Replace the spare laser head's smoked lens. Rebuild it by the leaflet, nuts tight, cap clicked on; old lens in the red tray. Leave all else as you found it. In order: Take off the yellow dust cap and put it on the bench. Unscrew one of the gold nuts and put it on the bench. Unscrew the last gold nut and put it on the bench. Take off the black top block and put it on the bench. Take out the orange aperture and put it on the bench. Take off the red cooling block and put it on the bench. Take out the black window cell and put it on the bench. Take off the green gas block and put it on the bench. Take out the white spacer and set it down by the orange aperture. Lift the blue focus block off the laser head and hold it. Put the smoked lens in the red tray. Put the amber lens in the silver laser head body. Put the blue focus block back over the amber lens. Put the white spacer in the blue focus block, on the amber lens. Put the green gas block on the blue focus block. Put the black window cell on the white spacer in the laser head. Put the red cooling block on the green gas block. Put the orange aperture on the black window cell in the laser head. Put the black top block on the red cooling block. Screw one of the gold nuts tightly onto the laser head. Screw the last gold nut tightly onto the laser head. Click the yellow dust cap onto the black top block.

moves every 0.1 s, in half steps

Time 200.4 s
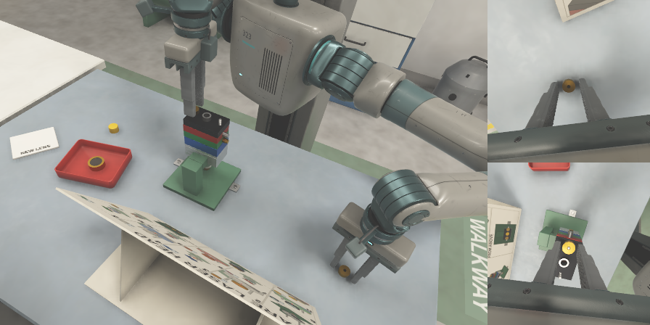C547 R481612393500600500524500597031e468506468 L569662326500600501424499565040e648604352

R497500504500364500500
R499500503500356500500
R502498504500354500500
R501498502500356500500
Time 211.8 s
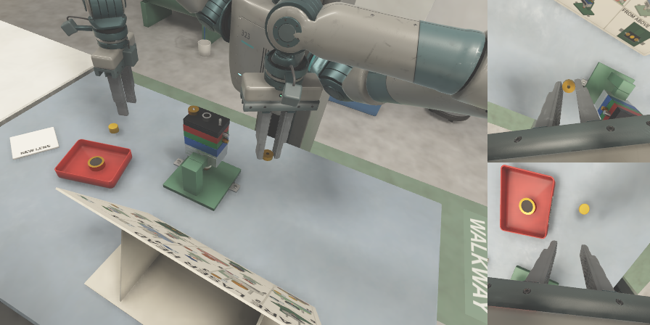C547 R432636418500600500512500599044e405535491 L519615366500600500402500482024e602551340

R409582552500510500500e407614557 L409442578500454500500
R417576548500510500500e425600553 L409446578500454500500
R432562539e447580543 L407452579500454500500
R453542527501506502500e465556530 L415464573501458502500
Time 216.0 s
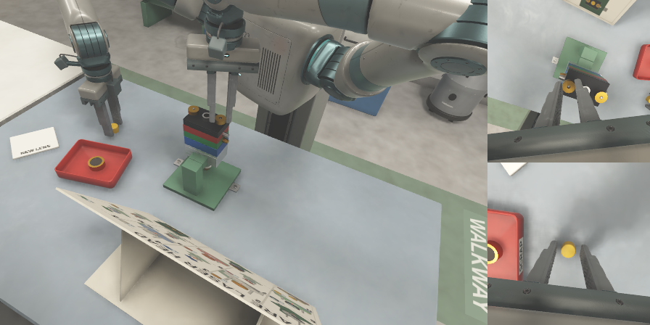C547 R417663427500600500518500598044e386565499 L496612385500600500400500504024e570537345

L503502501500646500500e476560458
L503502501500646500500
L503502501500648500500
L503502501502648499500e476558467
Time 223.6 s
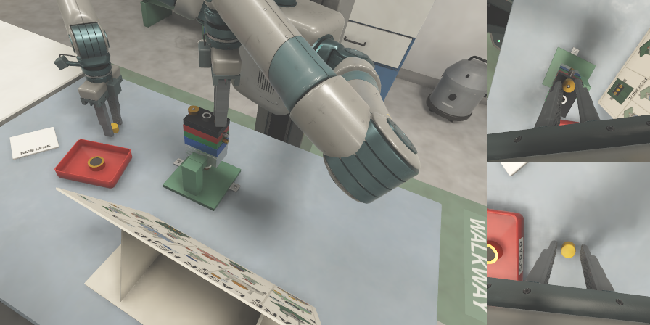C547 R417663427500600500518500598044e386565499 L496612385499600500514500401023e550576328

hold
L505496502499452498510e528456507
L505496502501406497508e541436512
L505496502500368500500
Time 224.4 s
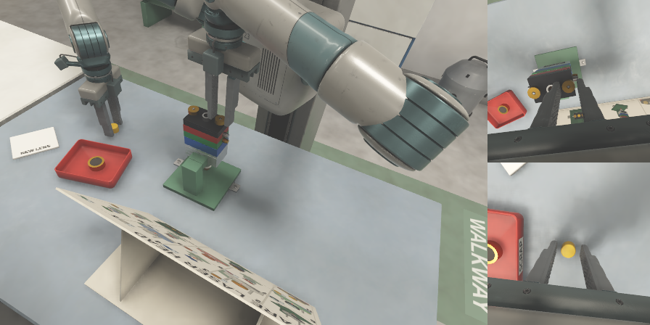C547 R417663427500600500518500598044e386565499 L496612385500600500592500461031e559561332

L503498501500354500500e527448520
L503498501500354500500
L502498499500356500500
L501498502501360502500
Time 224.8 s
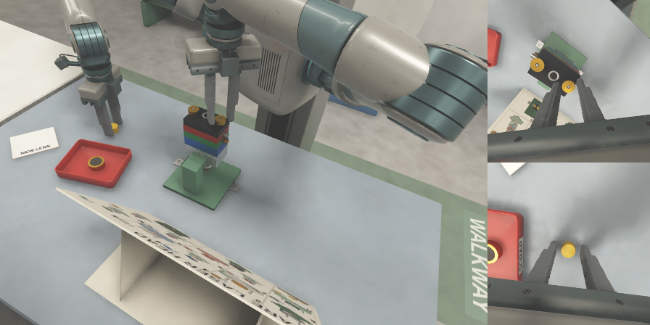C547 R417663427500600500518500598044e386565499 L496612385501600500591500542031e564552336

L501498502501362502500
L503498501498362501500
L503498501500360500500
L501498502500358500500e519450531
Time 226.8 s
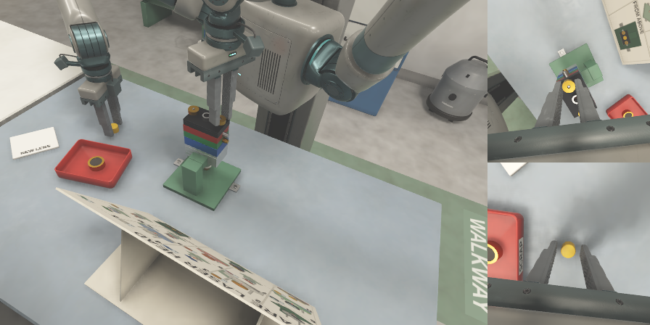C547 R417663427500600500518500598044e386565499 L496612385500600500424500435024e574518364

L503500501501640502500
L503498501500646500500
L503498501502648499500
L503498501502648499500e483566440
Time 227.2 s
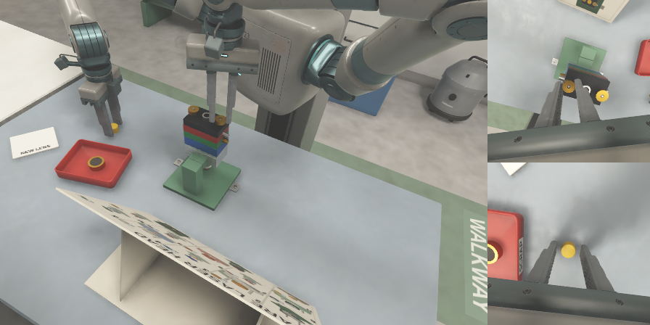C547 R417663427500600500518500598044e386565499 L496612385500600499401500511024e572529352

L503498501502646499500
L503498501500646500500
L503498501500646500500e480558457
L503498501500646500500
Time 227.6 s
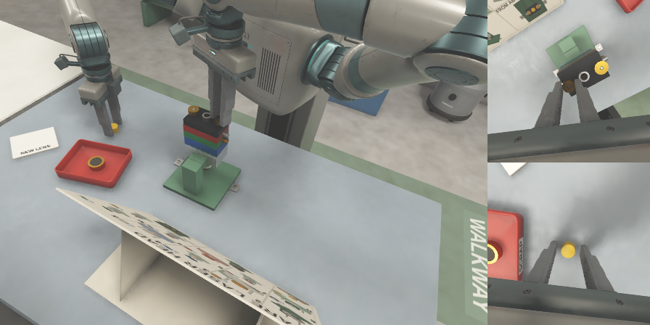C547 R417663427500600500518500598044e386565499 L496612385500600500442500581024e569539344

L503498501500644500500
L503498501500642500500e477556465
L503498501500638500500e480546472
L503498501500638500500e483538479
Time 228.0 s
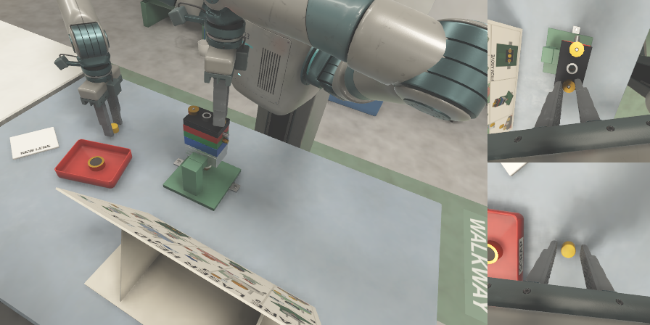C547 R417663427500600500518500598044e386565499 L496612385500600500520500598024e566548338

L503498501500640500500
L503498501500642500500e476546478
L503498501500644500500
L503498501500644500500e472550478
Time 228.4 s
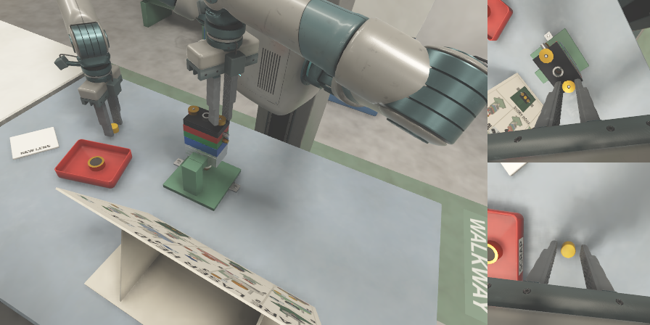C547 R417663427500600500518500598044e386565499 L496612385500600500585500553024e563555334

L503498501499646498500
L503498501499646498500
L503498501500646500500e467556482
L503498501500646500500
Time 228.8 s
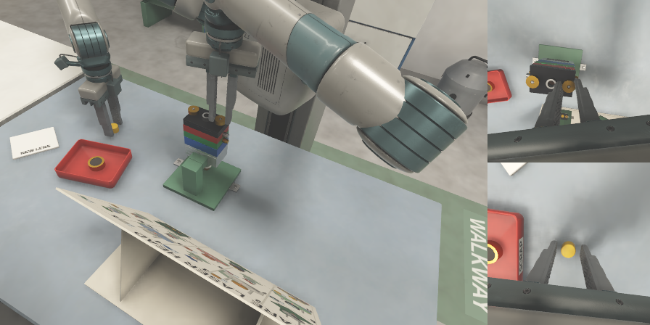C547 R417663427500600500518500598044e386565499 L496612385500600500596500473024e558564331

L503498501500646500500e469554486
L503498501500646500500
L503498501500644500500e464554490
L503498501500616500500
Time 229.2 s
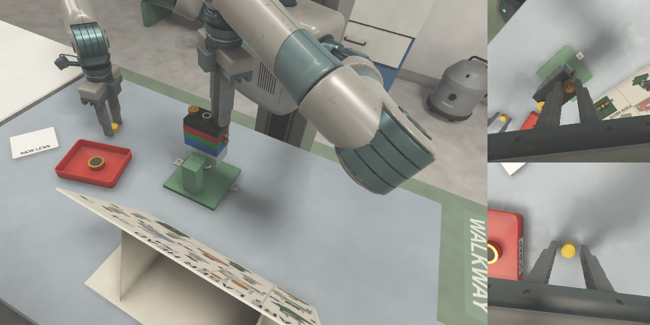C547 R417663427500600500518500598044e386565499 L496612385500600500544500410024e552573329

L503498501500570500510e490516498
L503500501500502500507e523466507
L503500501500434500500e544436513
L503500501500386500500
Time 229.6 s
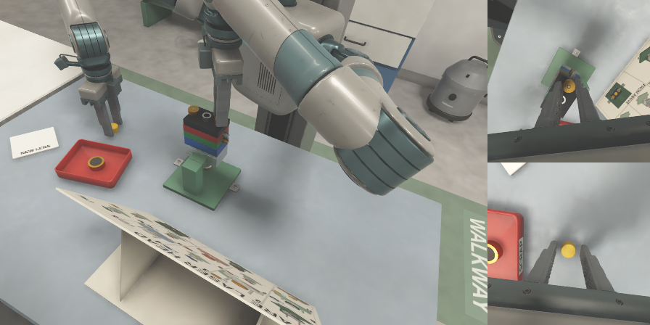C547 R417663427500600500518500598044e386565499 L496612385500600500528500404024e554570329

L503500501500362500500e538442515
L500498500500356500500
L501496502500354500500e531446519
L503498501500354500500
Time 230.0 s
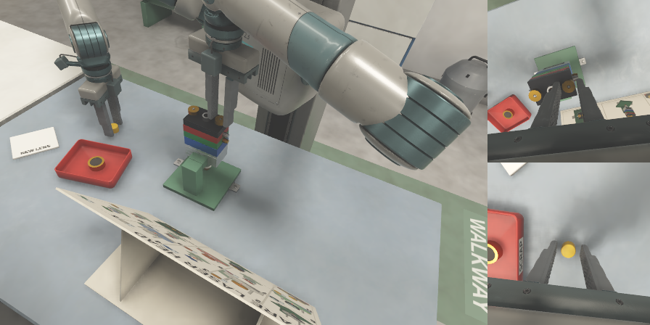C547 R417663427500600500518500598044e386565499 L496613385500600500588500453031e560561332

L503498501498354501500
L503498501499358503500e528450522
L503498501499362503500
L503498501501362502500
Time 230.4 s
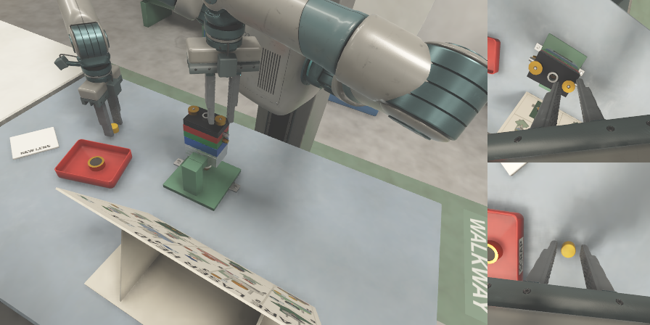C547 R417663427500600500518500598044e386565499 L496613385500600500594500533031e564552336

L503498501500360500500
L501498502500358500500
L501498502500356500500
L501498502501356502500
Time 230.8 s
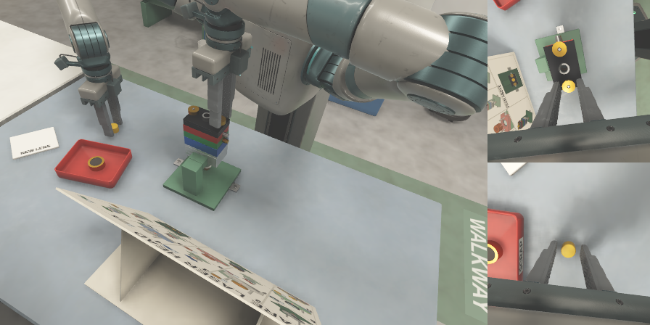C547 R417663427500600500518500598044e386565499 L496613385501600500541500591031e567545340

L501498502499354503500e521450534
L503498501498354501500
L503498501500354500500e517442545
L503498501500354500500
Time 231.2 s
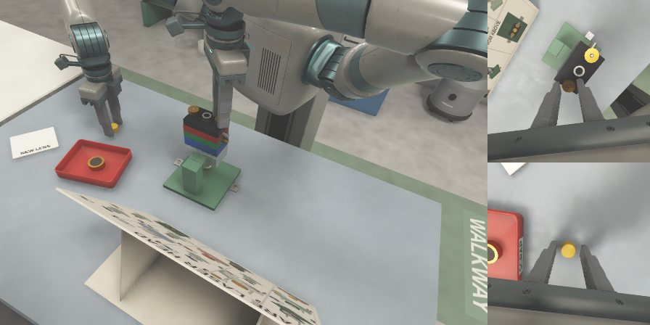C547 R417663427500600500518500598044e386565499 L496613385500600500460500591031e571536346

L501498502500356500500
L503498501500356500500e510442555
L503498501500356500500
L502498499498354501500
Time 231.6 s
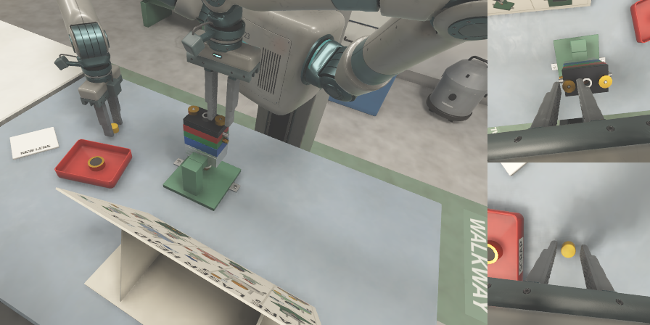C547 R417663427500600500518500598044e386565499 L496613385500600501405500532031e573526355

L503498501498354501500
L503498501498376501500
L503496501500420500500
L502498499500462500500
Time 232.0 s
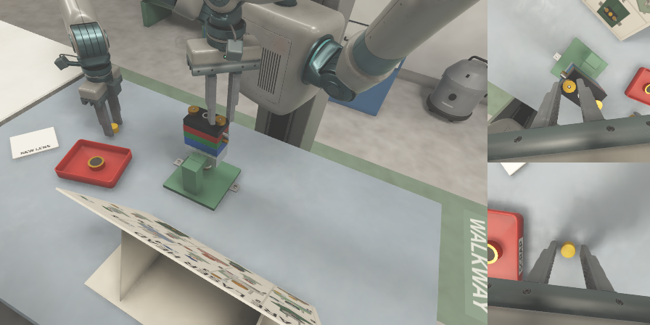C547 R417663427500600500518500598044e386565499 L496612385500600500408500461031e574518365

hold
hold
hold
L502498504500548500469e493536457
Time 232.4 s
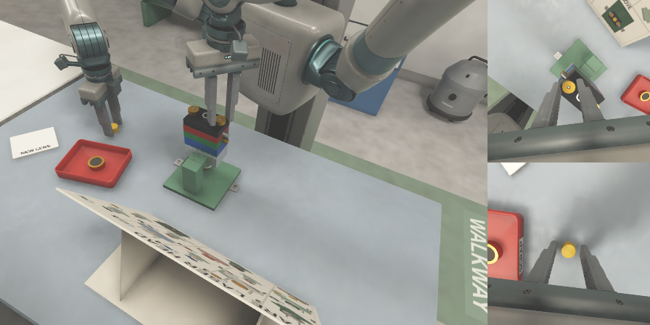C547 R417663427500600500518500598044e386565499 L496613385500600500410500456031e574517365

L502498504500594500500
L503498501500632500500
L504498503500642500500
L504498503500646500500
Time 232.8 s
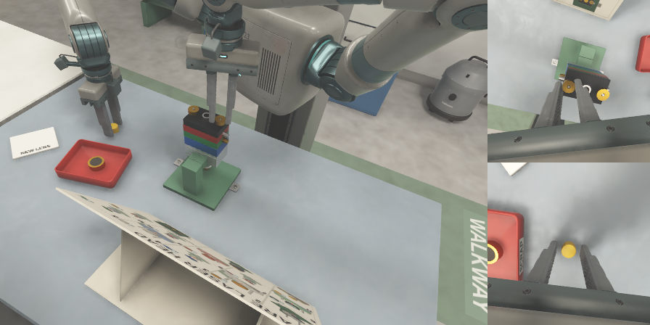C547 R417663427500600500518500598044e386565499 L496613385500600500401500515023e573527355

L504498503500646500500e483564440
L504498503502646499500
L504498503502646499500e480558452
L504498503502646499500
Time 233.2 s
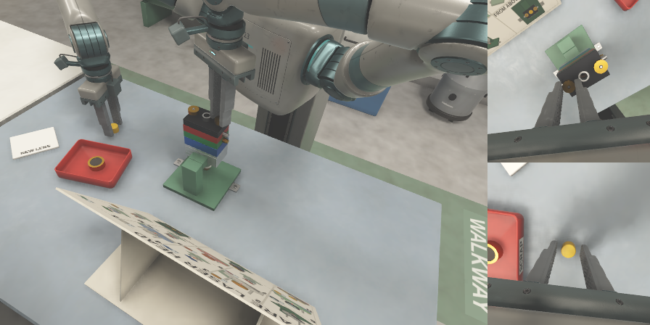C547 R417663427500600500518500598044e386565499 L496613385500600500445500584023e570537345

L504498503500646500500
L504498503500644500500e476558463
L503498501500644500500
L503498501500640500500e478548473
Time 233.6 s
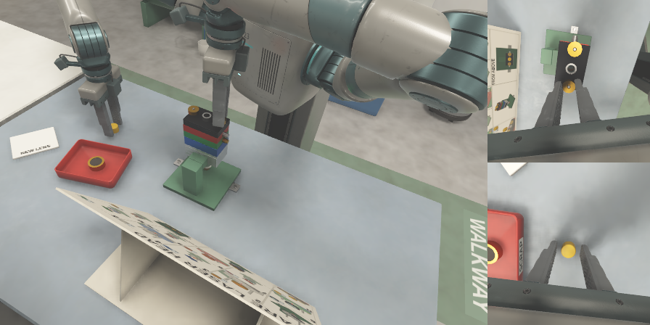C547 R417663427500600500518500598044e386565499 L496613385499600500525500597023e567546339

L503498501499638498500e481538478
L503498501499638498500
L503498501499640498500e476544478
L503498501500644500500
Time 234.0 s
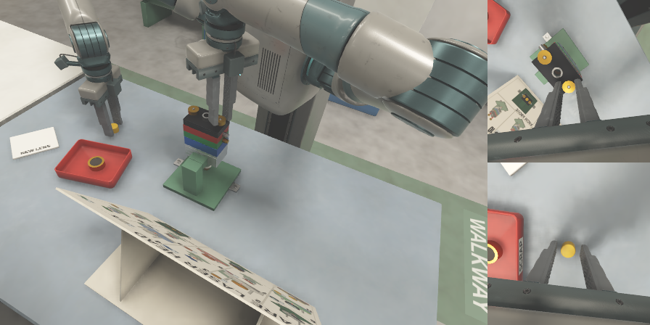C547 R417663427500600500518500598044e386565499 L496613385500600500587500549023e564553335

L503498501500644500500e474552477
L503498501500646500500
L503498501500646500500e471552481
L503498501500646500500
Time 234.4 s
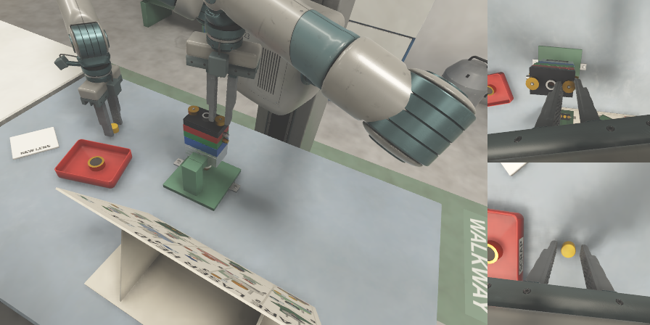C547 R417663427500600500518500598044e386565499 L496613385500600500595500468023e559561332

L503498501500646500500
L503498501500644500500e466558485
L503498501500646500500
L503498501500646500500e465552492
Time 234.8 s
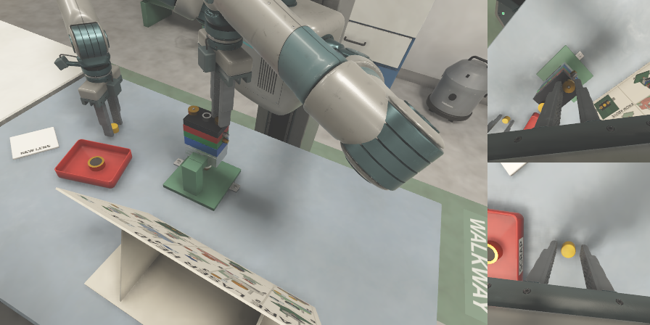C547 R417663427500600500518500598044e386565499 L496613385500600500540500409023e554571329

L503498501500642500500
L503498501500608500500
L503498501500560500510
L501498502500486500508e512484501
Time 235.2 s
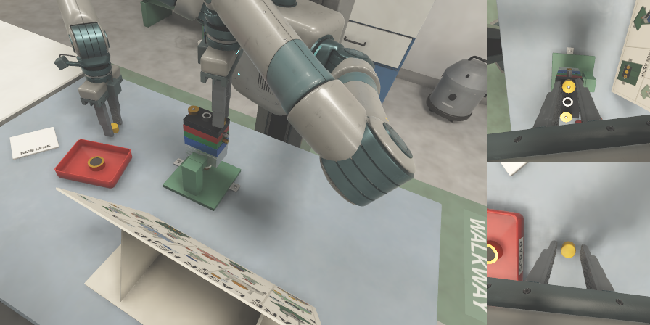C547 R417663427500600500518500598044e386565499 L496613385500600500475500403034e549578328

L501498502500422500500
L503498501500378500500e540440510
L503498501500360500500
L503498501500356500500
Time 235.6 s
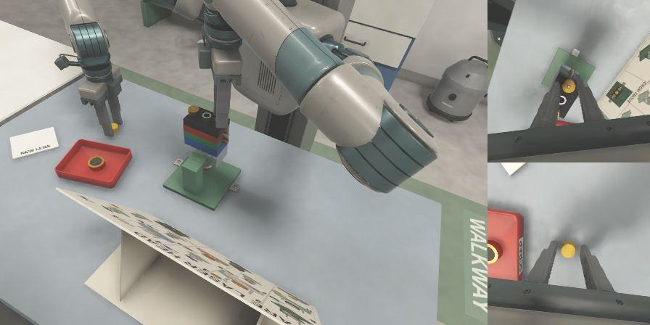C547 R417663427500600500518500598044e386565499 L496613385500600500519500402031e554570330

L503498501500356500500e533448513
L501498502501354502500
L501498502501354502500
L501498502501354502500e531450519
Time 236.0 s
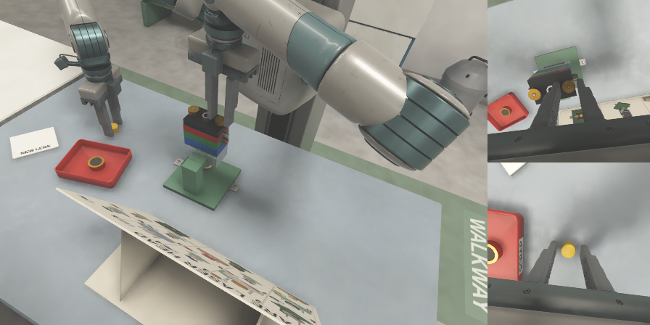C547 R417663427500600500518500598044e386565499 L496613385500600500590500457031e559561332

L503498501500354500500
L503498501500354500500
L503498501500354500500e525450526
L503498501500356500500
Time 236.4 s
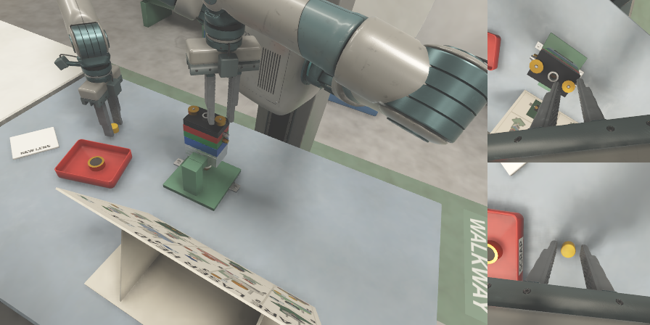C547 R417663427500600500518500598044e386565499 L496613385500600500592500539031e564552336

L503498501498356501500
L501498502498356501500e523448529
L501498502498354501500
L501496502501354502500e522444536
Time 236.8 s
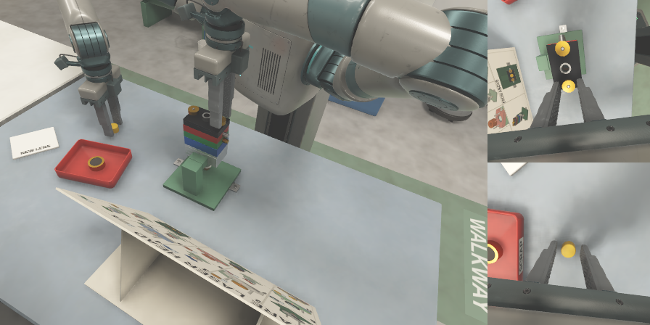C547 R417663427500600500518500598044e386565499 L496613385501600500533500594031e568543341

L503496501499354503500
L503498501499354503500
L503498501500354500500e515446546
L503498501500356500500
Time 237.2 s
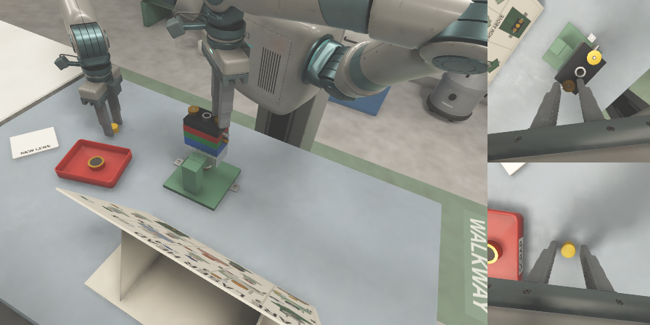C547 R417663427500600500518500598044e386565499 L496613385500600500452500588031e571534347

L501498502500356500500
L501498502498356501500e509442557
L501498502498354501500
L503498501500354500500e505436571
